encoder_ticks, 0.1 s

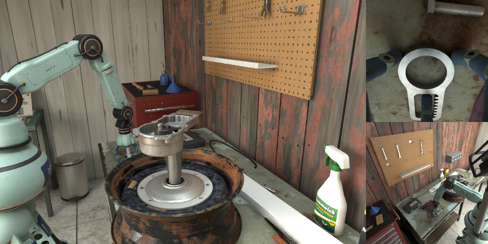R joints -24 56 102 -6 18 60, 436 202 14, 1 0 -100, 87 -50 1, 78, tips 0 -45 146, 38 22 146, -45 26 146. Torso joints 318. Base. Camera 275 -1110 610, 32 90 -30, 94 -34 -3
1774,2683,3208,1974,2254,2732,78,0,-45,146,38,22,146,-45,26,146,318,0,0,2048

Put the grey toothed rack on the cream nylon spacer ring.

1776,2688,3206,1984,2250,2720,75,0,-46,147,34,20,146,-44,26,146,317,0,0,2048
